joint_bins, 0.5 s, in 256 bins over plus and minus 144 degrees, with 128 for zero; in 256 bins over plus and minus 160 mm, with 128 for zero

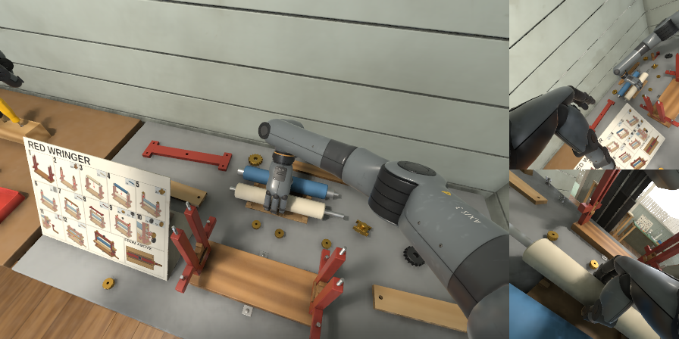R joints 61 19 -67 50 98 -96 -125, 534 -82 33, -1 0 -100, -96 29 0, 40, tips 16 17 123, 26 73 125, 6 74 125, -15 75 122. L joints 3 77 53 128 113 -104 8, 372 349 524, 0 -1 -100, -82 57 -1, 96, tips 17 13 122, 29 -106 123, 6 -107 125, -18 -107 121. Torso joints 697. Base. Head 0 50. Camera 129 0 687, 63 0 -77, 0 -100 0

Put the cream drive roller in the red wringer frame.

129 133 131 137 130 125 134 67 127 122 131 129 132 130 128 130 128 128 128 128 128 128 128 128 128 128 128 255 128 128 128 128 128 128 128 128 128 128 128 128 128 128 128 128 128 128
